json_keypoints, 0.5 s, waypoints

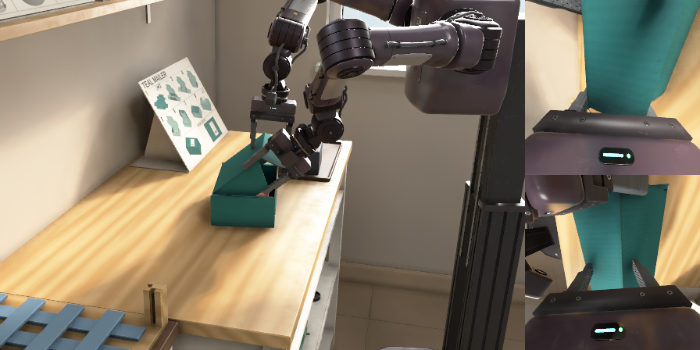R 477 -15 1028, 8 0 -100, 100 -4 8, 73. L 504 99 987, 77 -1 -64, -64 4 -77, 69. Base. Camera 482 1500 1534, 1 -93 -36, -100 -1 2
{"right": {"points": [468.3, -14.8, 1148.0, 430.8, -13.1, 1024.8, 523.8, -16.7, 1031.9]}, "left": {"points": [411.8, 100.5, 1064.2, 475.3, 101.0, 953.0, 532.5, 97.8, 1021.4]}, "base": [0.0, 0.0, 0.000]}

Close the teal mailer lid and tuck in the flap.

{"right": {"points": [468.3, -14.9, 1146.7, 430.7, -13.4, 1023.6, 523.6, -16.9, 1030.4]}, "left": {"points": [411.6, 102.9, 1065.8, 469.8, 104.3, 948.2, 537.8, 99.8, 1029.8]}}
